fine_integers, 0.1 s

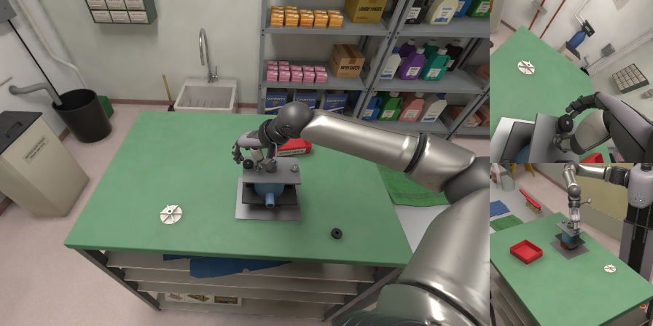R 501 -194 157, 0 0 -100, 85 52 0, 40, tips 13 13 104, 20 66 106, 5 66 105, -8 34 55. Base. Head -22 48. Camera 123 -32 615, 62 -25 -74, -38 -93 0
50086,-19404,15700,-15400,-27375,-62,4039,1282,1285,10411,1977,6600,10559,519,6569,10518,-835,3400,5454,0,0,0,-3854,8369

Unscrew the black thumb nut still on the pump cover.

51423,-18961,15738,-15393,-27373,-57,4045,1291,1267,10412,1970,6592,10562,514,6556,10445,-835,3400,5554,-6,15,1,-3848,8369
